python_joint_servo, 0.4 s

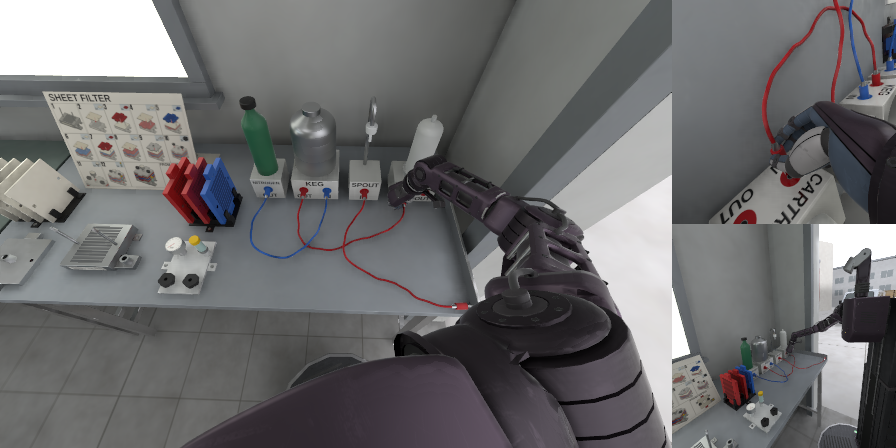R joints 31 56 -43 73 68 -56 -81, 492 -410 866, 25 -51 -82, 24 86 -46, 10, tips 12 27 104, 19 49 105, 4 50 104, -8 36 47, -18 35 43. Torso joints 776. Base. Head -22 56. Camera 117 -31 1485, 51 -21 -83, -38 -93 0
arm.servo_j([0.540, 0.982, -0.747, 1.281, 1.189, -0.969, -1.410])
arm.gripper.move(0.010)
arm.move_thumb(0.012, 0.027, 0.104)
arm.move_index(0.019, 0.049, 0.105)
arm.move_middle(0.004, 0.050, 0.104)
arm.move_ring(-0.008, 0.036, 0.047)
arm.move_little(-0.018, 0.035, 0.043)
torso.move(0.776)
base.move(0.000, 0.000, 0.000)
head.move(-0.386, 0.982)

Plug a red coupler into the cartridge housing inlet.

arm.servo_j([0.536, 0.986, -0.747, 1.289, 1.187, -0.968, -1.404])
arm.gripper.move(0.000)
arm.move_thumb(0.011, 0.039, 0.100)
arm.move_index(0.018, 0.043, 0.103)
arm.move_middle(0.005, 0.042, 0.100)
arm.move_ring(-0.008, 0.035, 0.048)
